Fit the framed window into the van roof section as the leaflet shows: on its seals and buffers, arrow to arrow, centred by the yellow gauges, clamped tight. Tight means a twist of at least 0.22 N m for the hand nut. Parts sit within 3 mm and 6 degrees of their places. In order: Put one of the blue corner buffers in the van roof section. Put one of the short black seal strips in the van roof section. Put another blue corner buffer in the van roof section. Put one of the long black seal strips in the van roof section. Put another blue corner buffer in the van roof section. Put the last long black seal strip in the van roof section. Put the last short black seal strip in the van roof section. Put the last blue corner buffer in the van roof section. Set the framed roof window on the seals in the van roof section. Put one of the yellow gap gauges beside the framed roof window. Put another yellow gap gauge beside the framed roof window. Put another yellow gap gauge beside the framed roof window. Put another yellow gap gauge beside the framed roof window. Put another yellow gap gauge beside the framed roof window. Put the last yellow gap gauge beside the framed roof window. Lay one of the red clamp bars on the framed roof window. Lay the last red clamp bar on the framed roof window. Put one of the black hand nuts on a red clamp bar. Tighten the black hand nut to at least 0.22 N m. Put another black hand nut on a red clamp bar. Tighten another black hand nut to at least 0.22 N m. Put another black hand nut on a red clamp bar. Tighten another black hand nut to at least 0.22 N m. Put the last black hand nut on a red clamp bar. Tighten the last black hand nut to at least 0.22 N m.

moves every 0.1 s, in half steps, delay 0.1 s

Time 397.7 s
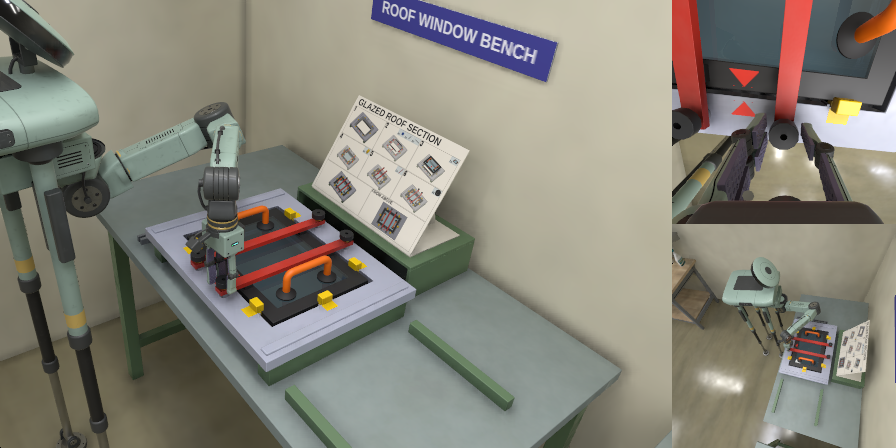C532 R454701510500600500584500446044e435644598

R500500500498482500500
R500502500498566500500
R500500500500604500500
R500500500502610500500
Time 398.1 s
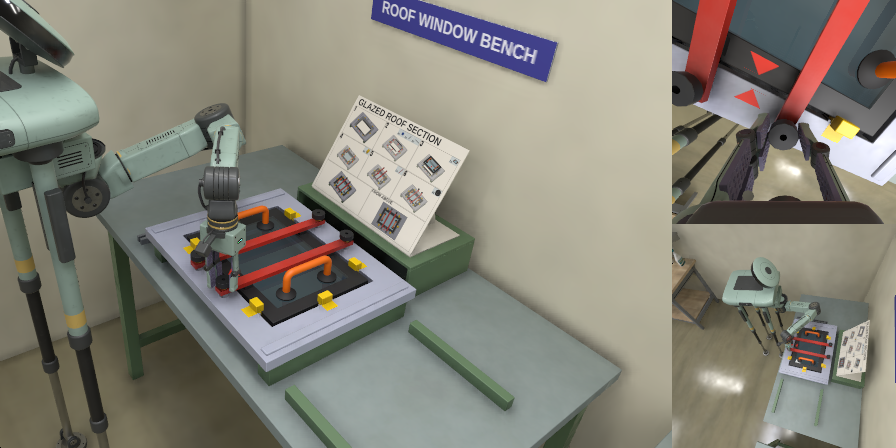C532 R454701510500600500574500433034e438651598

R500500500500610500500
R500500500500610500500e509524496
R500500500500612500492e498494500
R500500500500610500500
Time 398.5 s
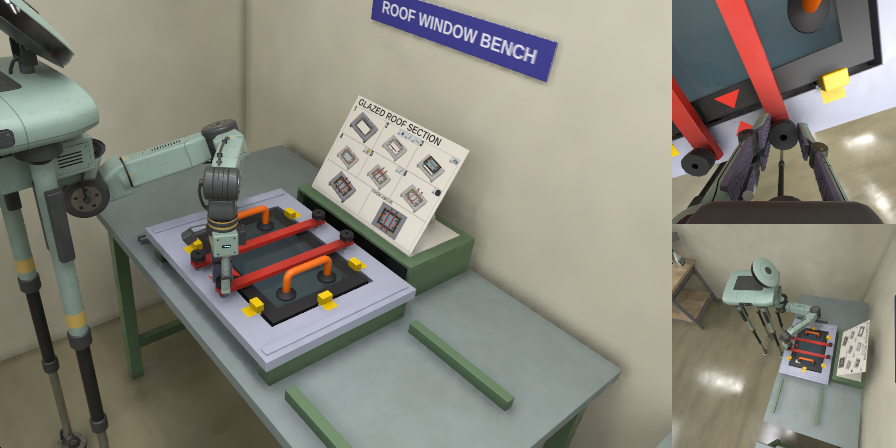C532 R454701510500600500511500401034e440656598

R500500502500610500500e500502500
R500500502500610500500e498494501
R500500502500612500500e500500502
R501500502500610500500e498494501
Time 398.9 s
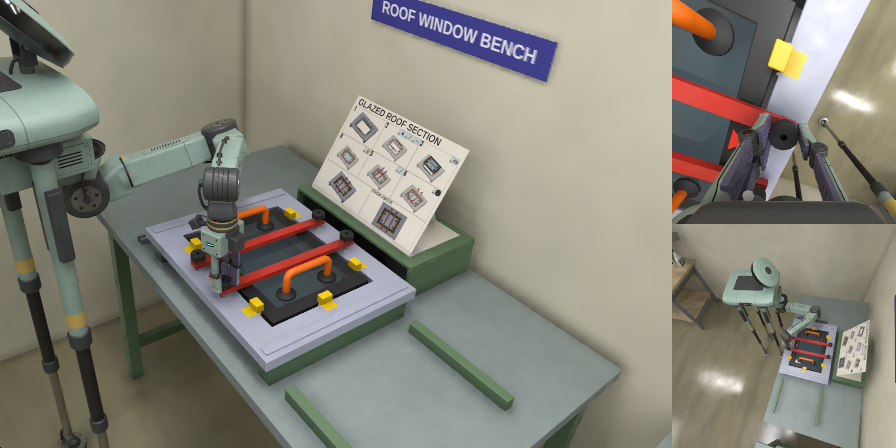C532 R454701510500600500426500432034e440656598

R501500502500610500500
R501500502500610500500e500502502
R501500502500610500500e497494503
R501500502500610500500e500500502
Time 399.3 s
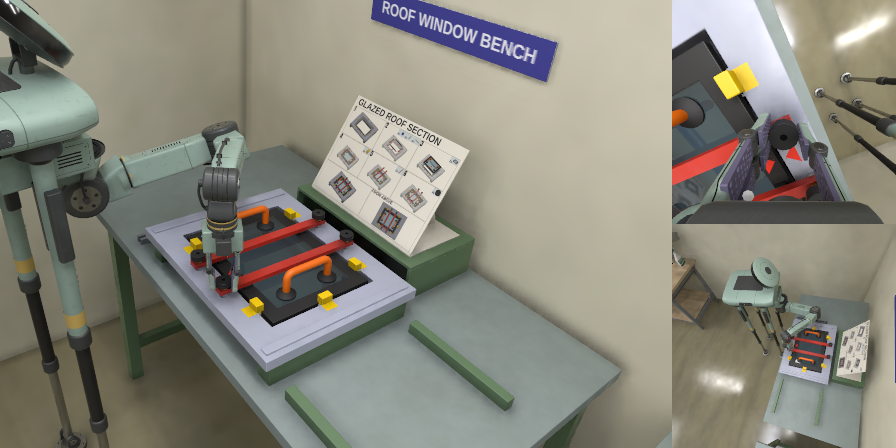C532 R454701510500600500400500499034e440656597

R503500503500608500500e497494503
R503500503500610500500e500502502
R503500503500610500500e500502502
R504500501500608500500e500500502
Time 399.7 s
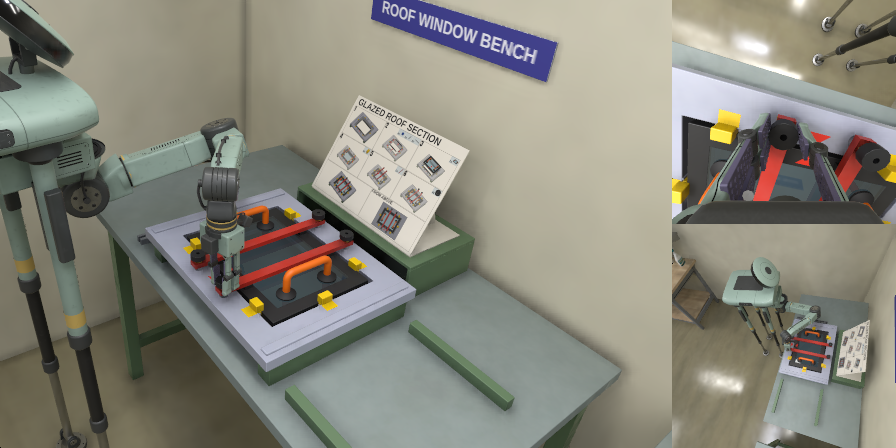C532 R454701510500600500432500573034e440656598

R504500501500606500500e500500500
R504500501500610500500e498494501
R504500501500612500500e502506500
R500500500500496500500
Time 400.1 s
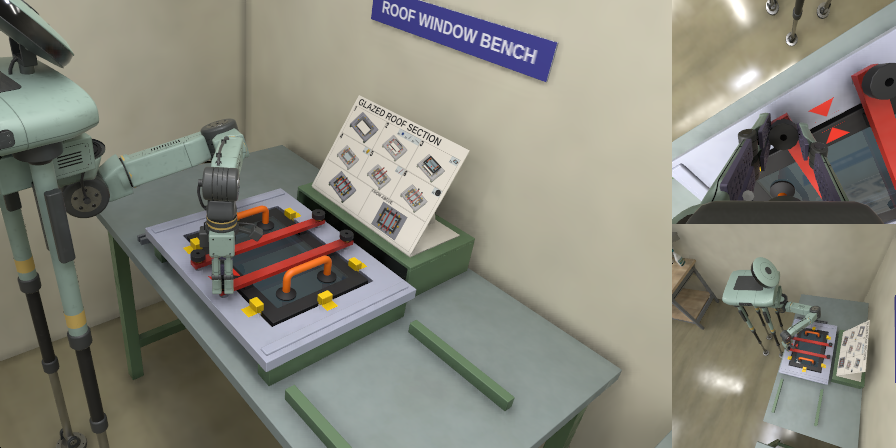C532 R454701510500600500506500600034e440657598

hold
hold
hold
hold
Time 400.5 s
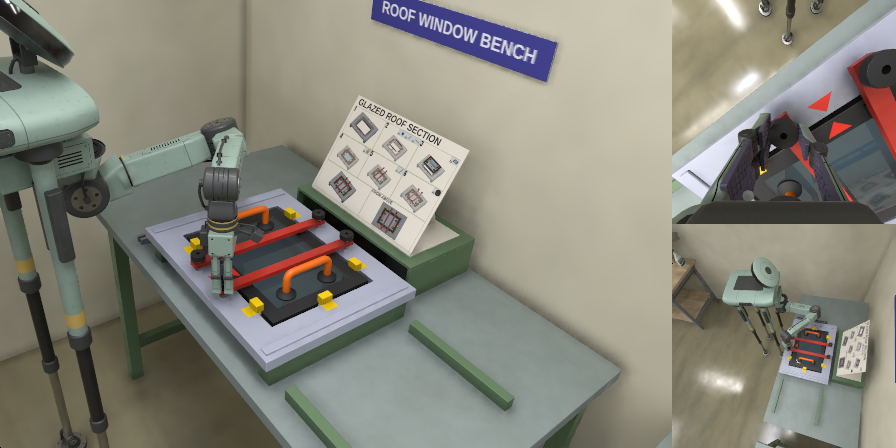C532 R454701510500600500496500600033e440655598

R498500500500512500500
R498500500500522500500
R498500500500518500500
hold
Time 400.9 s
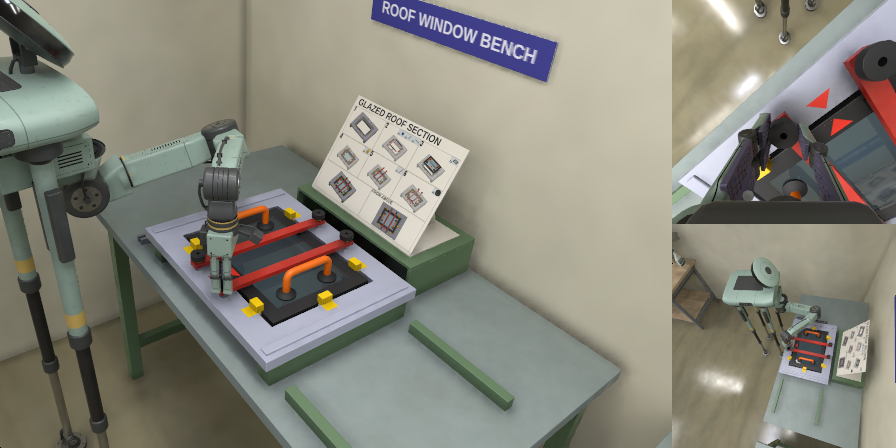C532 R454701510500600500505500600033e440657598

hold
R496500499500502500515
hold
R498500500
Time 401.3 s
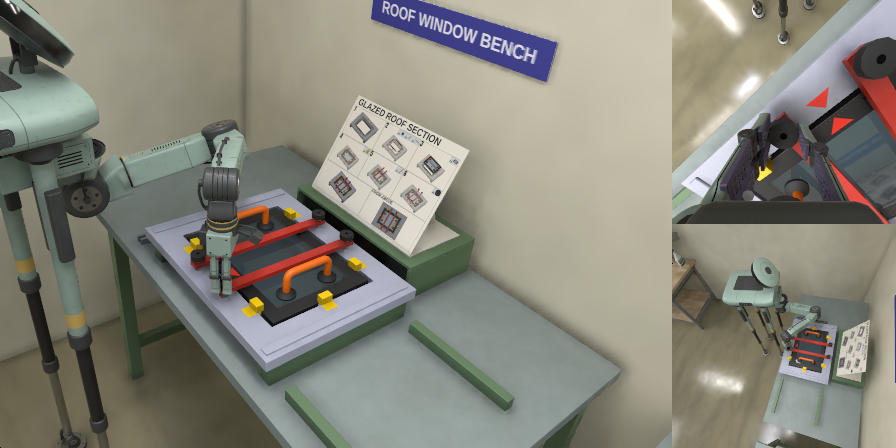C532 R454701510500600500506500600039e440657598

hold
hold
hold
R500498500
R498488501
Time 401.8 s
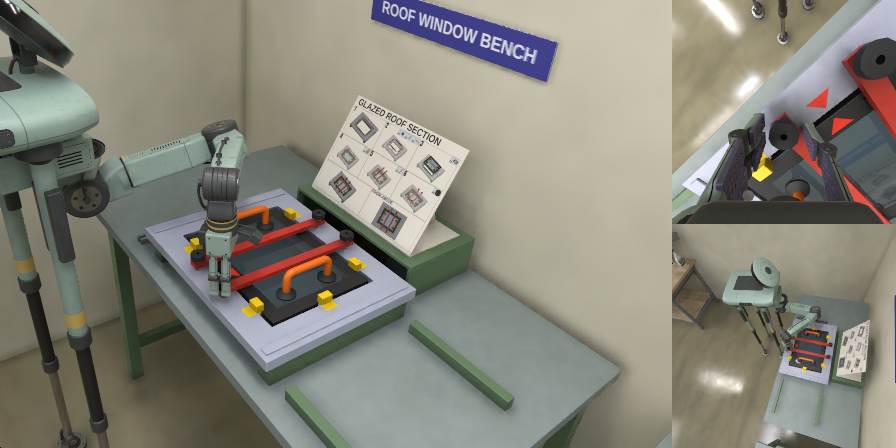C532 R454701510500600500506500600049e440657598

R493474502
R483456510
R469442517
R455432524e480464516
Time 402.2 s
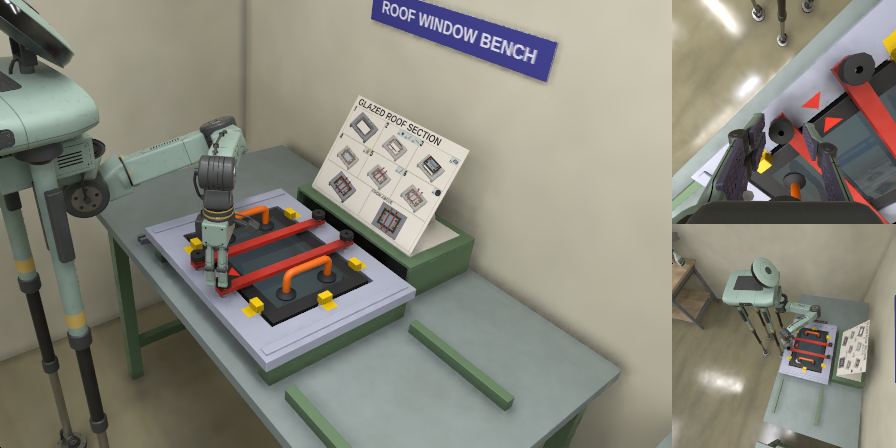C532 R449690513500600500506500600049e439653599

R446430528502500500540e476464521
R441432531501500502540e474464523
R441434533500500502540e472466522
R445442530500500500540e474472521
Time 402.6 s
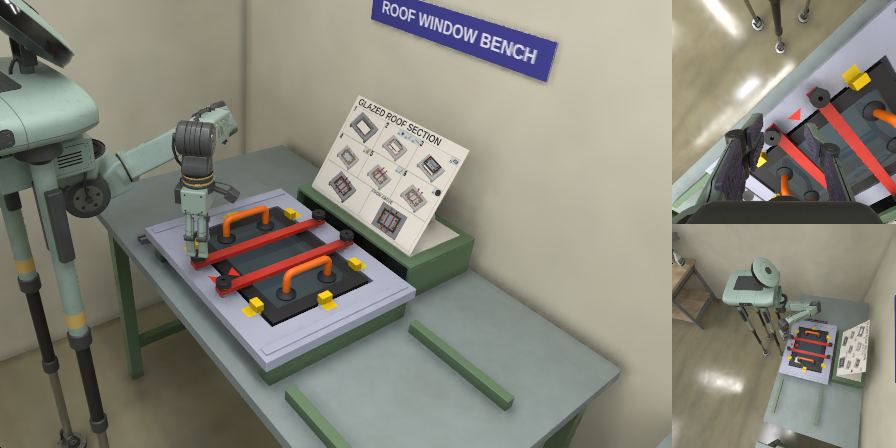C532 R438677519500600500506500600061e433645604

R453452526501500502540e480478514
R460470521501500502540e485486513
R467488517501500502540e487492511
R479502509501500502534
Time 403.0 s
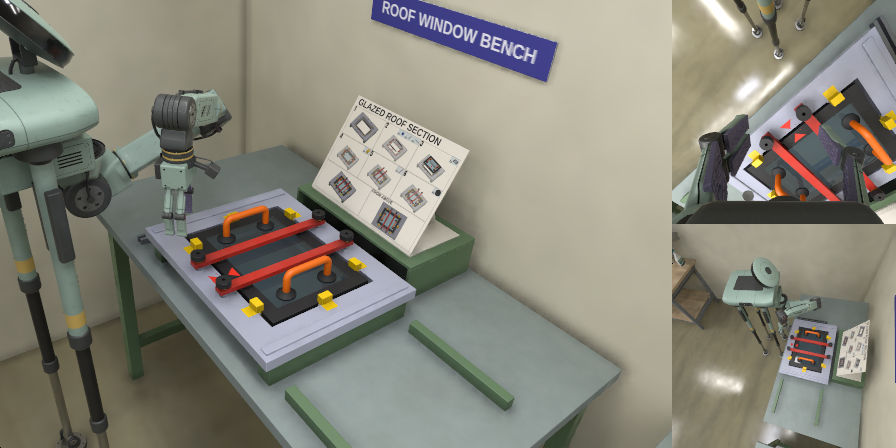C532 R428670524500600500506500600100e429642607

R491510504
R498510501500500500500
hold
hold
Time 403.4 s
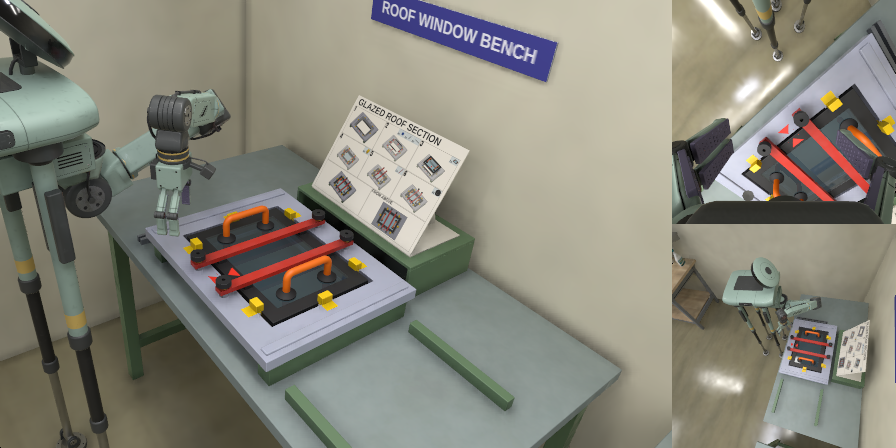C532 R427671524500600500507500600120e429642608

hold
hold
hold
hold
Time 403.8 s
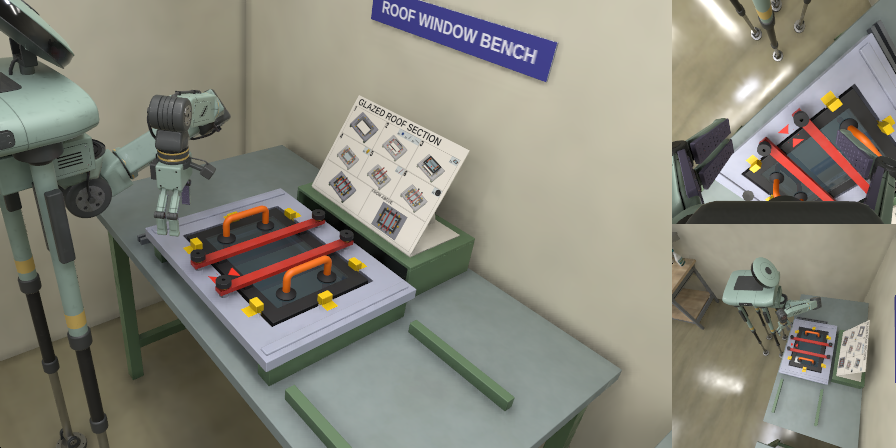C532 R427671524500600500507500600120e429642608

hold
hold
hold
hold
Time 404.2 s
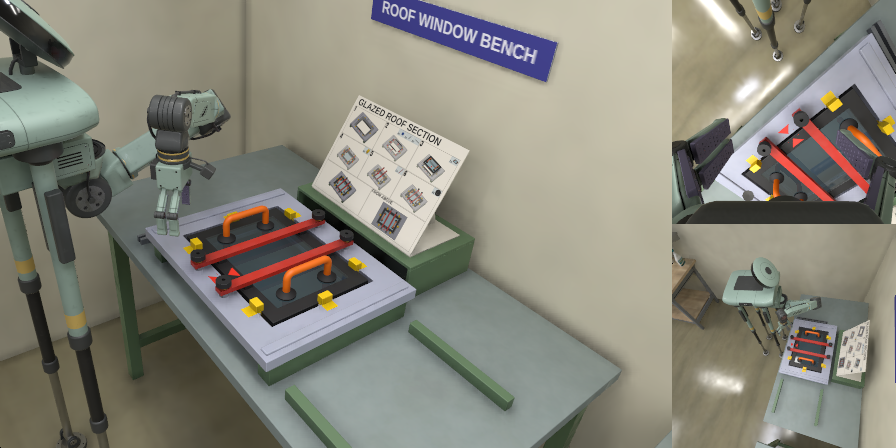C532 R427671524500600500507500600120e429642608

done
